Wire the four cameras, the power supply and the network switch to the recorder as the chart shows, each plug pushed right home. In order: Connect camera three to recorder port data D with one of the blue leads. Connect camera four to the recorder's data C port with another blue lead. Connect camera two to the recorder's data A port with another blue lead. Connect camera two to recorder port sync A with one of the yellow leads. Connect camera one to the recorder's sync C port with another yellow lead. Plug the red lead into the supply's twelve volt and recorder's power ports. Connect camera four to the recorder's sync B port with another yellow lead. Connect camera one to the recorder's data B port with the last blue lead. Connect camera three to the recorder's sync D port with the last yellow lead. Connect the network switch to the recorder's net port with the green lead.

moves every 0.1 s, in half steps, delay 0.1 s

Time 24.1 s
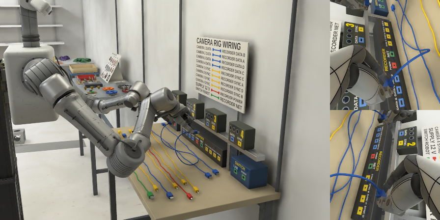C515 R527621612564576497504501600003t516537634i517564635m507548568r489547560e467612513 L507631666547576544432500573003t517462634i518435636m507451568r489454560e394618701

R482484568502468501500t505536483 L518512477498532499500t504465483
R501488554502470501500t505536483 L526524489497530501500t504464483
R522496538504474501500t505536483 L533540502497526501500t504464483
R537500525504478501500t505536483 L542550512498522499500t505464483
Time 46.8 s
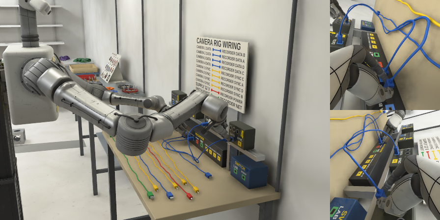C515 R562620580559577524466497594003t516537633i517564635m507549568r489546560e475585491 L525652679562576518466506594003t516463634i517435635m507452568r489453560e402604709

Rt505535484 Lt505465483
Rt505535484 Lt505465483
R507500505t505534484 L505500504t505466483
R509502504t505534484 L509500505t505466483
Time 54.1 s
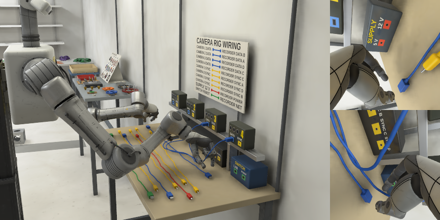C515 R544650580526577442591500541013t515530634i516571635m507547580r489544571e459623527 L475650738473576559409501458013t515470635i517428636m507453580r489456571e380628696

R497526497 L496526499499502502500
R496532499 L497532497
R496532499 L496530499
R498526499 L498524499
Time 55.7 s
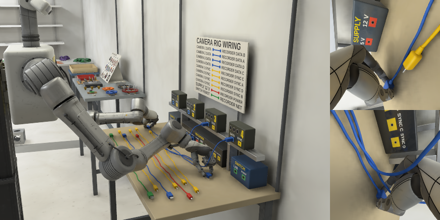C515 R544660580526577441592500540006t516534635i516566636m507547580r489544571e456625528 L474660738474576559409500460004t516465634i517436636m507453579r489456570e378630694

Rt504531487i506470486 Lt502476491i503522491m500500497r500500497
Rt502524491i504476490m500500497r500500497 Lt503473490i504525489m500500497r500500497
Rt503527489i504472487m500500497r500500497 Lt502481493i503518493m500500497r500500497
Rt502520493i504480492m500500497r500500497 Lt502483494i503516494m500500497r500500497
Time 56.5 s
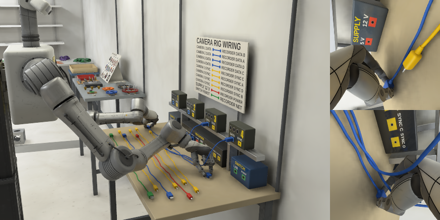C515 R544660580526577441592500540003t516537634i518565636m507548572r489545563e456625528 L474660738474576559409500460004t516464634i517436635m507453571r489455563e378630694

Rt503528488i504471487m500500497 Lt502483494m500499497r500499498
Rt504533486i506467484m500501497r500501499 Lt502480493i503520492r500498499
R498494499500498500500t504536483i505464481r499502499 L503490499500504500500t502483495i502517494m500499499
R497482501500494500500t505537482i506462480 L505480498500508500500t502483495
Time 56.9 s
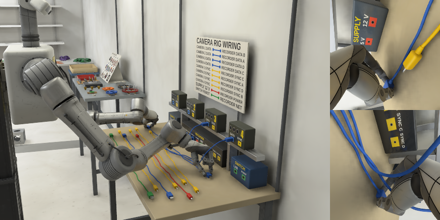C515 R544660580526577441591500540003t516537634i518565636m507548568r489546561e456625528 L474660738474576559408499460004t516464634i517436635m507452568r489453560e378629694

R498458506500488500500t504532486i506467484 L510458495500514500500t502483495e502486522
R496438511500482500500t503524491i504475490m500500499r500500499 L514440492500520500500t502483494e504480529
R494422515500476500500t502518494i503481493 L521422489498524499500t502481494i503519493e507474533
R494416517500472500500t502520493i504479492 L524416488498528499500t502481494
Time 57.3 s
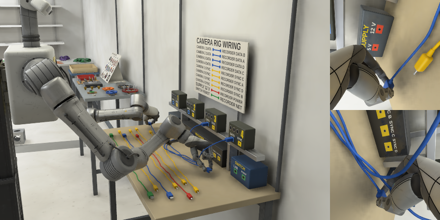C515 R544652581531577444588500548003t516537634i517565636m507549567r488547560e458624526 L477652738479576561405499469004t516464634i517436636m507452568r489453560e378627698

R489422524500470500500t503524491i505475490e526474478 L524422482500532500500t503477492i504522491
R486434531500470500500t503528489i505471487r500500501 L522438472500534500500t503474490i505526489
R481452538500468500500t504532487i506468485m500500501 L517458462500536500500t504470487i506530486
R476468546500466500500t504535484i507465482 L514474452498538499500t504467485i506533484
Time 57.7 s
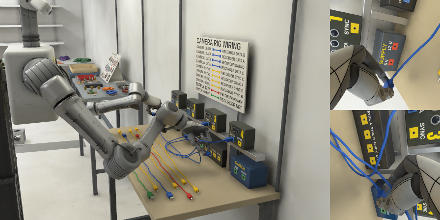C515 R542635588544576452574500567003t516537634i517565636m507549567r489547560e463619520 L483636733495576564400499494004t516464634i517436636m507452568r489453560e378621705

R472478549500466500500t505538482i508462480 L512486447498538499500t505464483i508536481
R473482552499466502500t505538482 L511492444498538499500t504465483i507536481
R473484554501466503500t505538482 L511494444498536499500t505465483
R473484554502464501500t505538482 L513494443498538499500t504465483
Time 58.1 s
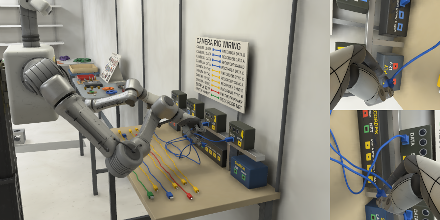C515 R538631598553576462558500582003t516537634i517565636m507549568r489547560e464617520 L487633723511576563402499518003t516463634i517436636m507452568r489453560e375620708

R471484553502464501500t505538482 L513494443498538499500t504465483
R472486551502464501500t505538482 L512492442498538499500t504465483
R473486552502466501500t505538482 L512494442498538499500t505465483
R473484552500466500500t505538482 L513492445498538499500t505465483
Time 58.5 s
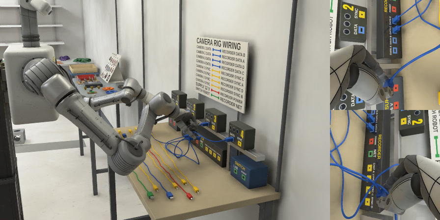C515 R532628611561576479532500595003t516538634i517565636m507549568r489547560e467614520 L491632710530577557412500547003t516463634i517435636m507451568r489453560e374617712

R473484554500464500500t505538482 L513494445498538499500t505465483
R473484552502464501500t505538482 L515492446498538499500t505465483
R473484552502466501500t505538482 L514494447500538500500t505465484
R473484552501466503500t505538482 L514498452498538499500t505465484
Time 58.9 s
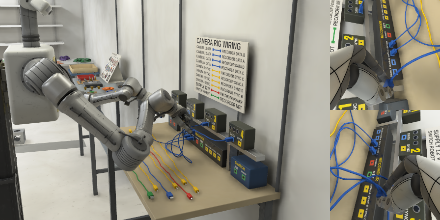C515 R527625623565576495507500600003t516538634i517565636m507549568r489547560e471610522 L495631698544576547427500569003t516463634i517435636m507451568r489453560e375612716

R476484551501468503500t505538482i508461480 L521510463497534501500t505465483
R477484549502472501500t505538482 L528522477497530501500t505465483
R478488547502476501500t505538481 L537536493498526499500t505465483
R480486546500478500500t504533485i507466483 L542548508496522499500t505465483
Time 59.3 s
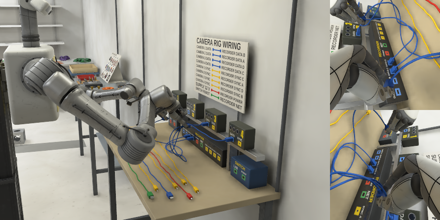C515 R522623635564576509486500599003t516538634i517565636m507549568r489547560e475605525 L500634691554577535446500584003t516463634i517436636m507451568r489453560e380606719

R480488546500480500500t503525490i505473489m500500499r500500499 L545556517496520499500t505465483
R481488544502482501500t502518494i504479493 L546560520496520499500t505465483
R482488540502484501500t502519494 L542556518499518497500t505465483
R484488535500486500500t502519493 L537548516499514497500t505465483
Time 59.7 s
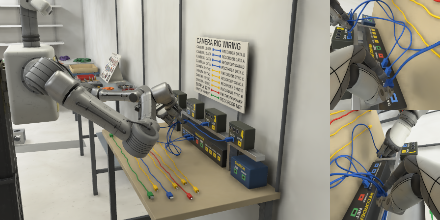C515 R519621644562576517474500596003t516537634i517565636m507549567r489547559e478602529 L509644693558577526457501590003t516463634i517436636m507451568r489453560e385603719

R486490525500490500500t502520493i502479492m500500501r500500501 L525534512498510499500t505465483
R490494515502494501500t502521493 L517520506498506499500t505465483
R493496506502496501500t502521493i502479492 L508508501500504500500t505465483
Rt502521493 Lt504470487i506531485
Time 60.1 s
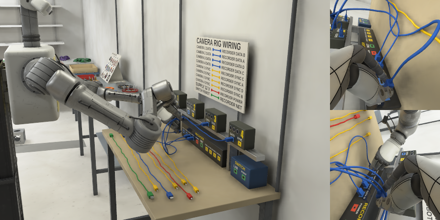C515 R516619650561576522466500594004t516536635i517565636m507549567r489547560e479600534 L516652696561577520465503594003t516463634i517436636m507451568r489453560e392600718

Rt502521493 Lt503478492i504524490m500499499r500500499
Rt502521493 Lt502485495i503518494
Rt502521493 Lt502484495
Rt502521493 Li501518493
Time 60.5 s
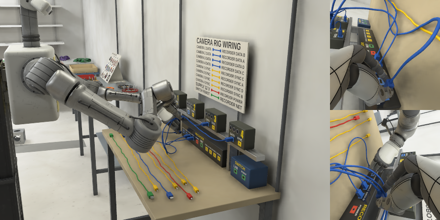C515 R516619650561576522466500594004t516536635i517564636m507549568r489547560e479600533 L516653696561577520465503594004t516463634i519435636m507451567r489453560e392600718

Rt502521493
R500498496t502521493
Rt502521493
Rt502521493
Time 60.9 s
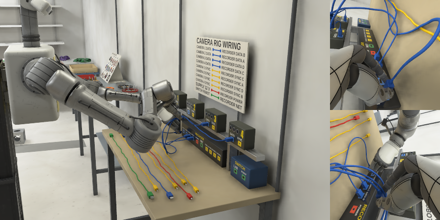C515 R516619650561576522466500594004t516536635i517564636m507549568r489547560e480600533 L516653696561577520465503594005t516464634i518436636m507451567r489453559e392600718

Rt502521493
Rt502521493
Rt502521493 L498498499
Rt502521493 L500498500498500499500
Rt502521493 L504498501499498497500
Rt502521493 L508498501499498497500
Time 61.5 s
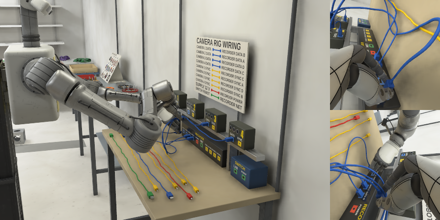C515 R516619650561576522466500594004t516536635i517564636m507549568r489547560e479600533 L516653696561577520465503594005t516464634i518436636m507451567r489453559e392600718

Rt502521493 L507498503498498499500
Rt502521493 L509496504
Rt502521493 L510496502
Rt502521493 L508496501
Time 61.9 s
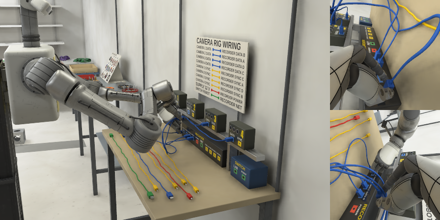C515 R516619650561576522466500594004t516536635i517564636m507549568r489547560e479600533 L518653697561577520464505593005t516464634i518436636m507451567r489453559e394600717

Rt502521493 L506496500501500498500t505478492i503519492m500501501r500500501
Rt502521493 L506498500t505475490i504523490
Rt502521493 Lt505471488i504527488
Rt502521493 Lt506468486i501531485
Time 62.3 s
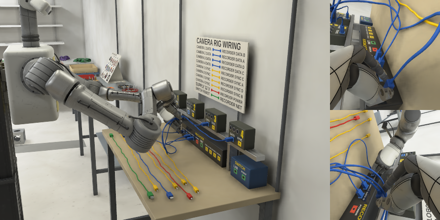C515 R516619650561576522466500594004t516536635i517564636m507549568r489547560e480600533 L519653698562576520464505593003t516463634i526437636m507451568r489453560e395600717

Rt502521493 Lt506466484i497534481
Rt502521493 Lt507464483i503535481
Rt502521493
Rt502521493 Lt508463482i506534482
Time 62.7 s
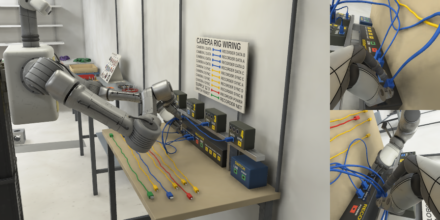C515 R516619650561576522466500594004t516536635i517564636m507549568r489547560e479600533 L519653697561577519465505593003t516464634i518436635m507452568r489453560e395600717

Rt502521493 L504496501
Rt502521493 L502496501
Rt502521493 L497496501
Rt502521493 L494496500
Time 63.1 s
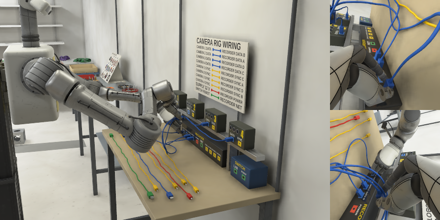C515 R516619650561576522466500594004t516536635i517564636m507549568r489547560e480600533 L519653697561577519465505593003t516463634i517436635m507452568r489453560e395600717

Rt502521493 L491496496
Rt502521493 L489496496t507470487i505528488
Rt502521493 L491496495t506478492i503520493m500499499r500500499
Rt502521493 Lt506483494i502516495
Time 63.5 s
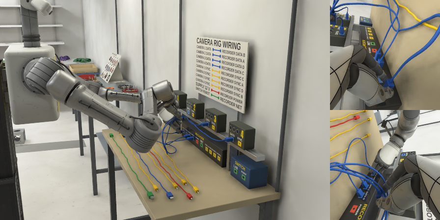C515 R516619650560576522466500594004t516536635i517564636m507549568r489547560e480600533 L518653697562576520464505593003t516464634i517436635m507452568r489453560e393601718

Rt502521493 Lt506483494i503517494
Rt502521493 Lt506484494
Rt502521493 Lt506484495m500501501
Rt502521493 L496496499500502500500t506484495r500500501
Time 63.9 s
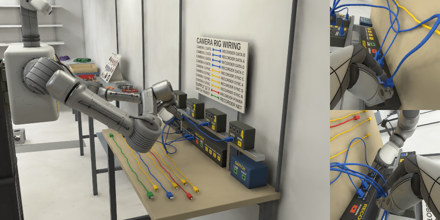C515 R516619650561576522466500594004t516536635i517564636m507549568r489547560e480600533 L517653697562576520464505593004t516463634i517435636m507451567r489453559e393601718

Rt502521493 Lt506484495i502518493
Rt502521493 L499496502502504501500t506483494
Rt502521493 L501498503502506501500t506483495
Rt502521493 L505498504t506483494i503517494
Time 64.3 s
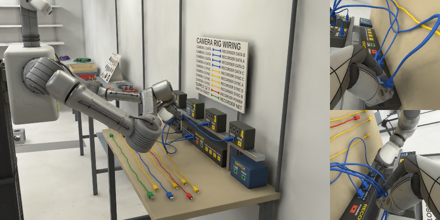C515 R516619650561576522466500594004t516536635i517564636m507549568r489547560e479600533 L517653697562576519466504594004t516464634i517435636m507452568r489453560e393600718

Rt502521493 L507496503500502500500t506483494
Rt502521493 L508496501t506483494
Rt502521493 L506496500t506483495
Rt502521493 L506498500t506480493i503521492
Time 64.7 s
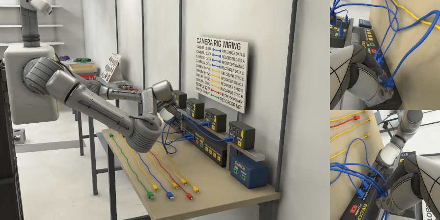C515 R516619650561576522466500594004t516536635i517564636m507549568r489547560e479600533 L518653698562576518468504595004t516463634i517435636m507452568r489453560e395599718

Rt502521493 L506498502t506476491i504525490
Rt502521493 L506498502t507473489i505528488
Rt502521493 Lt507470487i506531485
Rt502521493 Lt508467485i507535483
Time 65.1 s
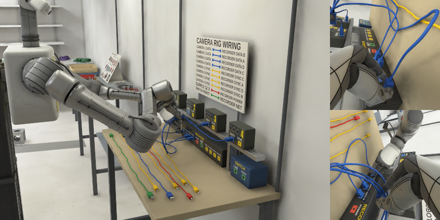C515 R516619650561576522466500594004t516536635i517564636m507549568r489547560e479600533 L518653698562577518468504595003t516463633i518435636m507452568r489453560e395599717

Rt502521493 Lt508466484i507537481
Rt502521493 L501498498t508466484
Rt502521493 L496498499i508536481
Rt502521493 L493498497
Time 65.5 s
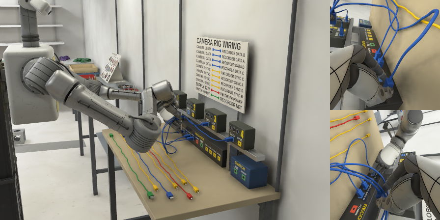C515 R516619650561576522466500594004t516536635i517564636m507549568r489547560e480600533 L518653698562576518468504595003t516462633i517435636m507452568r489453560e395599718

Rt502521493 L490498494
Rt502521493 L488496493t508468486i507533484
Rt502521493 Lt507476490i505526489m500499499r500500499
Rt502521493 Lt506484495i503518494
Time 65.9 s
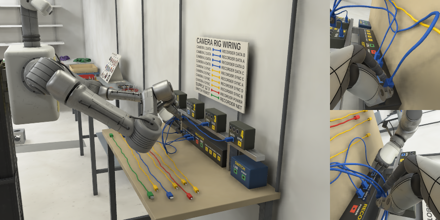C515 R516619650561576522466500594004t516536635i517564636m507549568r489547560e480600533 L517653697562576518468504595003t516463634i517435636m507452568r489453560e393599718

Rt502521493 Lt506484495
Rt502521493 L499498497t506484495
Rt502521493 Lt506484495m500501501
Rt502521493 Lt506483495i503517494r500500501
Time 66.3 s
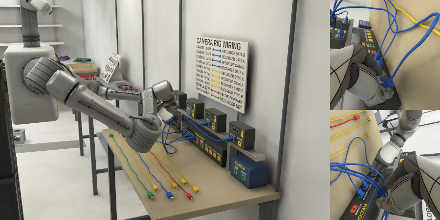C515 R516619650561576522466500594004t516536635i517564636m507549568r489547560e480600533 L517653697562576518468504595004t516464634i517435636m507451567r489453559e393599718

Rt502521493 L499498497501502498500t506483495
Rt502521493 L501498496t506483495
Rt502521493 L503498497t506483494
Rt502521493 L507496498501500498500t506483494
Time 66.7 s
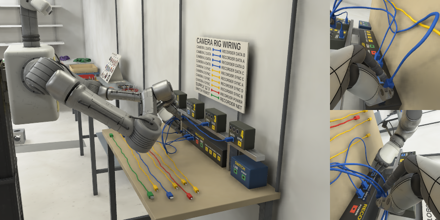C515 R516619650561576522466500594004t516536635i517564636m507549568r489547560e479600533 L517653697563576517469504595004t516464634i517435636m507452568r489453560e394599718

Rt502521493 L508496501t506483494
Rt502521493 L508498501t506483494
Rt502521493 L506498500t506484494
Rt502521493 L506496502t506480493i503522491
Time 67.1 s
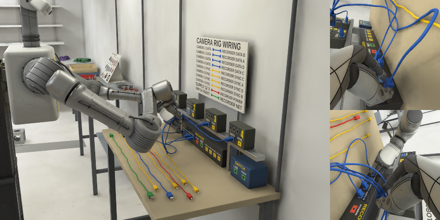C515 R516619650561576522466500594004t516536635i517564636m507549568r489547560e479600533 L519653697563575517469504595004t516463634i517435636m507452568r489453560e395599717

Rt502521493 Lt506476491i504525489
Rt502521493 L504498501t507473489i506528487
Rt502521493 Lt507469487i505531485
Rt502521493 Lt508466485i504535482
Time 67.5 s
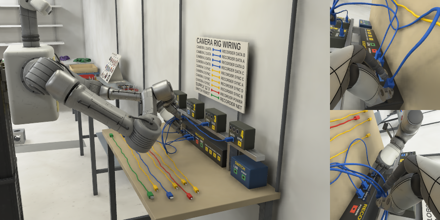C515 R516619650561576522466500594004t516536635i517564636m507549568r489547560e480600533 L519653698563576517469504595003t516463634i518436636m507452568r489453560e396599717

Rt502521493 Lt508464483i507535482
Rt502521493 Lt508464483
Rt502521493 Lt508464483
Rt502521493 L506498502
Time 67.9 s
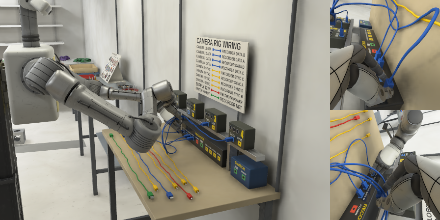C515 R516619650561576522466500594004t516536635i517564636m507549568r489547560e480600533 L519653698563576517469504595003t516463634i517436635m507452568r489453560e396599717

Rt502521493 L509500504
Rt502521493 L513500505
Rt502521493 L516500504
Rt502521493 L515500506
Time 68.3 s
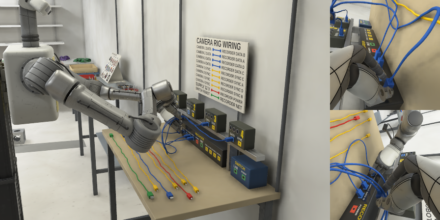C515 R516619650561576522466500594004t516536635i517564636m507549568r489547560e480600533 L520653698563576517469504595003t516463634i517436635m507452568r489453560e397599716

Rt502521493 L511502504
Rt502521493 L509500504t504465483i507536481
Rt502521493 Lt504465483
Rt502521493 Lt504465483
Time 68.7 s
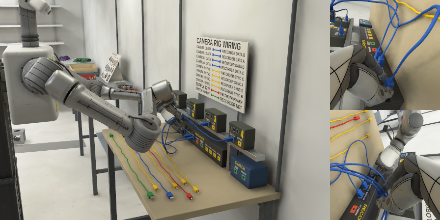C515 R516619650561576522466500594004t516536635i517564636m507549568r489547560e480600533 L521653698563576517469504595003t516463634i518436635m507452568r489453560e398599716

Rt502521493 Lt504465483
Rt502521493 Lt504465484
Rt502521493 L506500502t504465484
Rt502521493 L502500501t504465484
Rt502521493 L498500499t504465483
Rt502521493 L495498496t505465483
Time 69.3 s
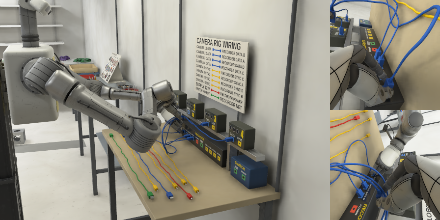C515 R516619650561576522466500594004t516536635i517564636m507549568r489547560e480600533 L521653698563575517469504595003t516463634i518436635m507452568r489453560e397599716

Rt502521493 L493498495t505465483
Rt502521493 L493498495t505465483
Rt502521493 Lt504468486i506533484
Rt502521493 Lt505465483i507536481
Rt502521493 Lt505464483
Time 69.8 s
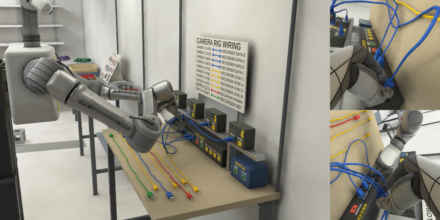C515 R516619650561576522466500594004t516536635i517564636m507549568r489547560e480600533 L520653698564575518469504595003t516463634i517436635m507452568r489453560e396599717

Rt502521493 Lt504465483
Rt502521493 L497498497t504465483
Rt502521493 L503498499t504465483
Rt502521493 L504500500t502481494i503519493
Rt502521493 Lt500500501i500500501
Rt502521493 Lt500501500i500499500
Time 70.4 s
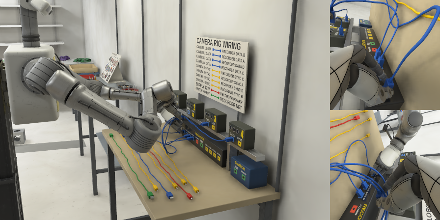C515 R516619650561576522466500594004t516536635i517564636m507549568r489547560e479600533 L521653698563575517469504595003t516463634i517436636m507452568r489453560e397599716

Rt502521493
Rt502521493 Lt500500499i500500499
Rt502521493 Lt500500499i500499499
Rt502521493 Lt499504499i499496499m500500501
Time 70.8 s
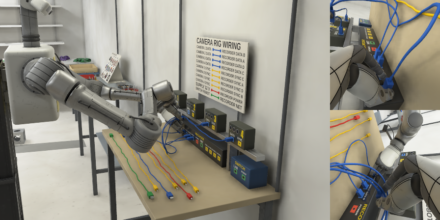C515 R516619650560576522466500594004t516536635i517564636m507549568r489547560e480600533 L521653698563575517469504595007t516466634i517434636m507452568r489453560e397599716

Rt502521493 Lt499505500i499494500m500500502r500502505
Rt502521493 Li499496500m500501508
Rt502521493 Lt500501501m499501505r500501506
Rt502521493 L494494498m499503505r500501506
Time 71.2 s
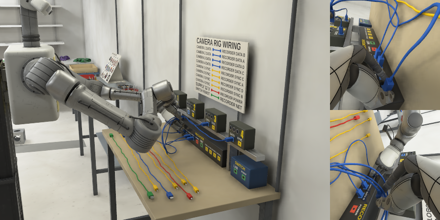C515 R516619650561576522466500594004t516536635i517564636m507549568r489547560e480600533 L521653698563575517469504595014t515470634i516428635m507452571r489455564e397599716

Rt502521493 L489486496502498501500i500501500m500502504
Rt502521493 L478476489502492501500m500501504r500501504
Rt502521493 L466462483502488501500r500501502
Rt502521493 L454452480501486503500m500499502
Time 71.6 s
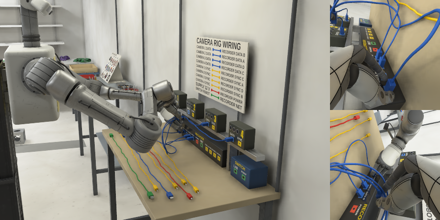C515 R516619650560576522466500594004t516536635i517564636m507549568r489547560e480600533 L518650697562576520465503594012t515470634i516428635m507455577r489456571e392599719

Rt502521493 L447444475501482503500
Rt502521493 L445440475504480501500
R498498499t502521493 L445440475504480501500m500499501
R497498503t502521493 L450446481501478503500t500498500i500502500m499499502
